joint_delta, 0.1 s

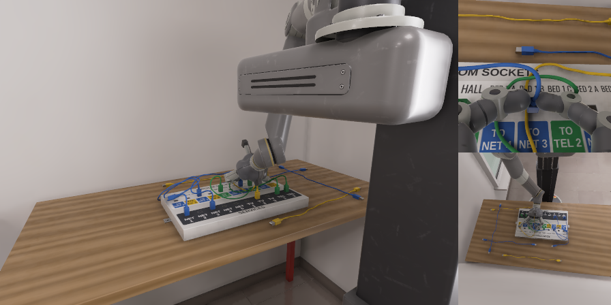R joints 37 78 16 122 13 -83 89, 573 -122 73, 81 -13 -57, -14 -99 4, 5, tips 0 -17 158, 30 120 161, 0 11 158, -30 118 162. Torso joints 973. Base. Camera -217 405 404, 83 -50 -23, -52 -85 -1

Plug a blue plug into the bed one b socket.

R497514497482497507500495t500508496i500490507m500488494r500492506 B500500500
